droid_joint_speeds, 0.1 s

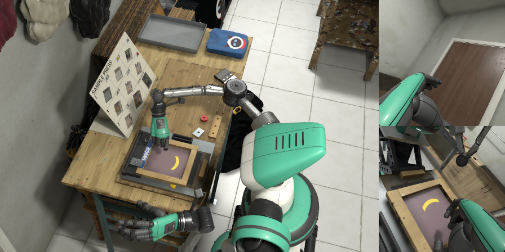R joints 102 48 -89 76 127 -91 -86, 520 -203 92, 2 -2 -100, -43 90 -2, 29, tips 16 16 107, 16 77 107, 6 44 74, -10 40 66, -22 39 60. L joints 57 14 8 144 -11 -93 67, 450 326 457, 99 -12 -9, -15 -89 -44, 96, tips 15 12 123, 21 -106 124, 4 -106 125, -13 -107 122, -28 -104 102. Torso joints 220. Base. Camera 166 878 1640, 14 -61 -78, -96 -26 4

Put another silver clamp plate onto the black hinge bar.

[-0.10, 0.43, 0.03, 0.30, -0.06, -0.50, -0.74, 0.69, 0.000, 0.000, 0.000, 0.000, 0.000, 0.000, 0.000, 0.000, 0.000, 0.000, 0.000, 0.000, 0.000, 0.000, 0.000, -0.08, -0.01, 0.01, 0.02, 0.00, 0.05, 0.01, 0.00, 0.000, 0.000, 0.000, 0.000, 0.000, 0.000, 0.000, 0.000, 0.000, 0.000, 0.000, 0.000, 0.000, 0.000, 0.000, 0.012, 0.000, 0.000, 0.00]
